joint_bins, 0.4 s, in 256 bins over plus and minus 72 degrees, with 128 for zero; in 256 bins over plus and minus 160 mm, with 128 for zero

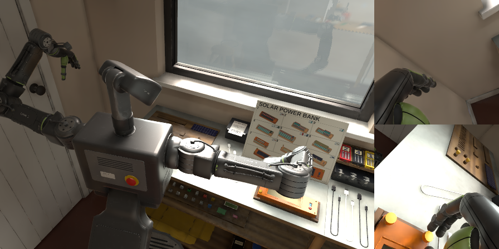R joints 82 97 -106 84 135 -68 -103, 296 -516 53, 2 1 -100, 31 95 1, 20, tips 15 30 124, 24 64 126, 6 65 125, -10 40 66, -22 39 60. L joints 109 83 -65 102 89 -97 18, 401 445 395, 0 0 -100, -100 0 0, 96, tips 15 12 123, 21 -106 124, 4 -106 125, -13 -107 122, -28 -104 102. Torso joints 389. Base. Camera -596 -346 1006, 77 17 -62, 24 -97 3

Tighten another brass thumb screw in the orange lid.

126 103 134 112 105 85 71 52 128 128 128 128 128 128 128 128 128 128 128 128 128 128 128 128 128 128 128 128 128 128 255 128 128 128 128 128 128 128 128 128 128 128 128 128 128 128 128 128 128 128
